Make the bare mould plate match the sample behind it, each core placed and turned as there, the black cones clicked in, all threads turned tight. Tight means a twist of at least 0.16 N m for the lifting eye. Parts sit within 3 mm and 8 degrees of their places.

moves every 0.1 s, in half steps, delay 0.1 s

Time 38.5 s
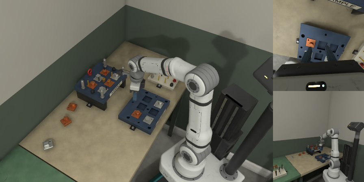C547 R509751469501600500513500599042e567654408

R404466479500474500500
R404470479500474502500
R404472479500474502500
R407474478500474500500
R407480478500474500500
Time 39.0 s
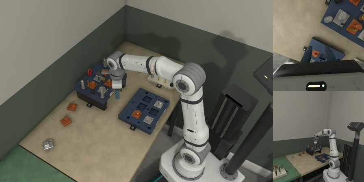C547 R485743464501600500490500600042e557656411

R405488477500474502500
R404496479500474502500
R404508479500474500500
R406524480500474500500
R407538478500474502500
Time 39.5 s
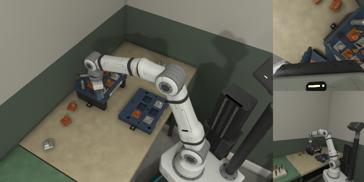C547 R460742459502600500468500595042e541662415

R407548478500474502500
R405556477500474502500
R404562479500474500500
R404564479500474500500
R406564480500474502500
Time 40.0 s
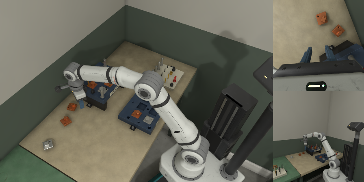C547 R437755453502600500447501585042e522675418

R414562479500476502500
R428560482500480502500
R447556489500486500500
R467550493500492500500
R482538496500496502500
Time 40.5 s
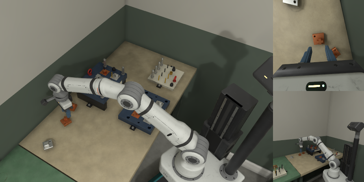C547 R418770449502600500433501574042e504692419

R492524498
R498512500
R500504500500500500500
hold
hold
hold
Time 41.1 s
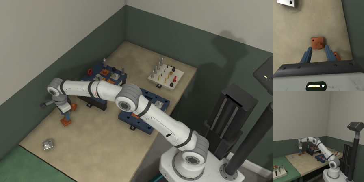C547 R417775449501600500432501574042e502695420

R500508500
R500518500
R498526502
R496524501500498500500
R496520501
R498514500500500500460
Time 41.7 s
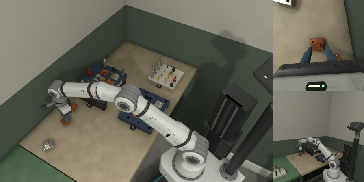C547 R416779449501600500432501573042e501697420

R500506500500500500460
R500502500500500500460
R500500500500500500460
hold
hold
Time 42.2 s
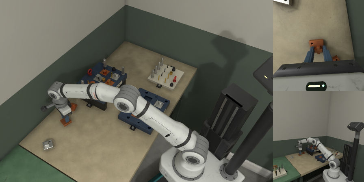C547 R416781449501600500432501573024e500698420

R500496500
R500488500
R502474500
R507460504500504500500
R515448505500510500500
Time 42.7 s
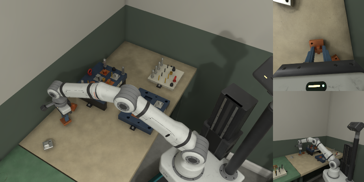C547 R416778449501600500432501573024e501697420

R528442510500520500500
R544436514500532500500
R563432520500544500500
R577430525500554500500
R582428526500558500500
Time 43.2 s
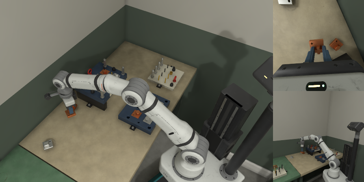C547 R427764453501600500453500588024e509687420

R584430526500560500500
R582430526500560500500
R584432526500558500500
R582434526500558498500
R582440528500558498500
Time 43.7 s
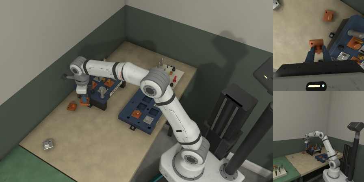C547 R448747459500600500503500600024e527671419

R582446528500560500500
R584454528500560500500
R584466526500558500500
R580480526500558500500
R580494526500558500500
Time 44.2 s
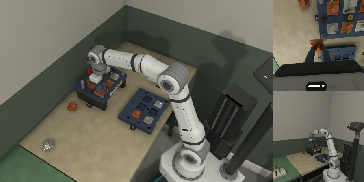C547 R469736466501600500552499585024e543662416

R582506526500558500500
R584522526498558500500
R582532526500560500500
R582544528500560498500
R582550526500558498500
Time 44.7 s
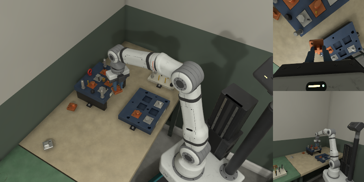C547 R489741472501600500588500547024e556657414

R582556526500558500500
R582558526500558500500
R582560526500558500500
R582560526500558500500
R582558526500560500500
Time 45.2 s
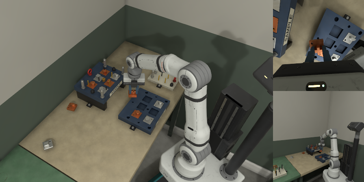C547 R510756478501600499600499498024e562656414

R580554526500558498500
R569548523500550498500
R555540518500538500500
R539528510500526500500
R523518507500516500500
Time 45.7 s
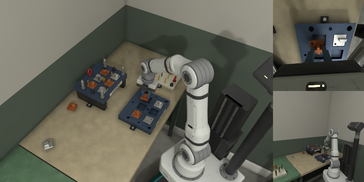C547 R528769484500600499590499457024e565656418

R510506502
R502500500500502500500
hold
hold
R500508500
R500516500
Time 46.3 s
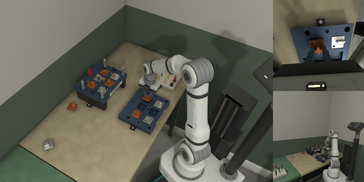C547 R530770484501600499588499452024e566656420

R500520500500502500500
R500518500
R500516500
R500510500
R500504500
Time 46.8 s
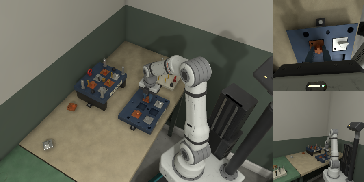C547 R530775484501600499587499451024e564657422

hold
hold
R500500500500500500513
hold
hold
hold
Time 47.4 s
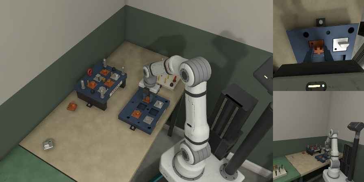C547 R530776484501600499587499451035e564657422

R500496500
R500490500
R500480500
R500474500
R496468499
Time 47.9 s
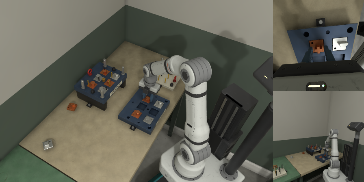C547 R530774484501600499587499451037e565657421

R490466498
R476462497
R462460496500498500500
R444460494500496500507
R428460491500494500500
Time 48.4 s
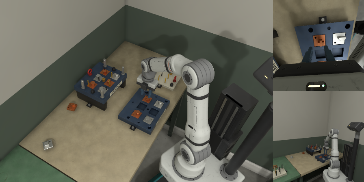C547 R525765484501600499588499452037e565656418

R418460491500494500500
R414460492500494500500
R416460492500494500500
R414458490500494500500
R414460490500494500500
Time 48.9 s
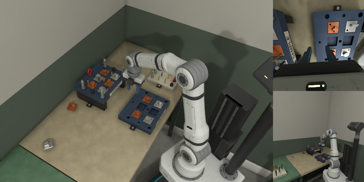C547 R506755482501600500590499456044e559657418

R414462490500494502500
R416464492500494502500
R416464490500494502500
R414468490500494500500
R414472490500494500500
